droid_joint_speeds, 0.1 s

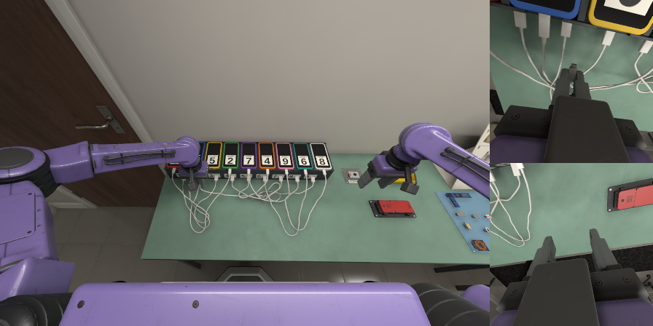R joints 118 90 57 116 -60 -103 59, 411 -415 1012, 0 0 -100, -1 -100 0, 57. L joints 91 43 63 102 -72 -77 80, 477 181 891, -1 0 -100, -1 -100 0, 11. Torso joints 837. Base. Head 0 55. Camera 122 0 1542, 57 0 -82, 0 -100 0

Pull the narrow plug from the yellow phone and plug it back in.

[0.00, 0.00, 0.00, 0.01, 0.00, -0.01, 0.02, 0.39, -0.04, -0.40, 0.04, -0.52, 0.24, -0.05, -0.13, 1.00, 0.000, 0.000, 0.000, 0.00, 0.00, 0.00]
